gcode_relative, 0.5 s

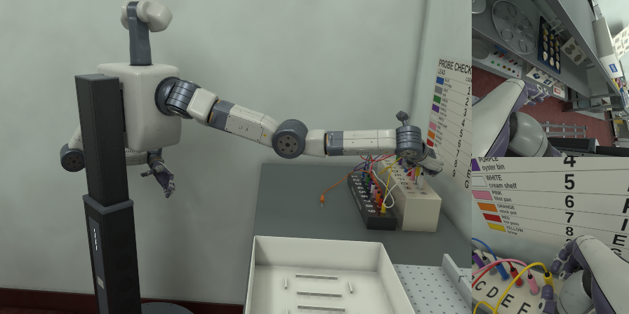R 583 -743 166, 48 48 -73, 75 -66 7, 10, tips 18 29 107, 18 64 108, 6 44 74, -10 41 66, -22 39 59. L 98 27 15, -83 -56 -4, -51 73 46, 96, tips 15 12 123, 21 -106 124, 4 -106 125, -13 -107 122, -28 -104 102. Base. Camera -656 -1246 591, 64 70 -31, 74 -67 1

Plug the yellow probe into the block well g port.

T1 G91 G1 X-1.5 Y-1.7 Z7.4 A-11.9 B11.9 C-2.2 S10.0
T1 M100 (ring) 1.1 -0.5 0.5
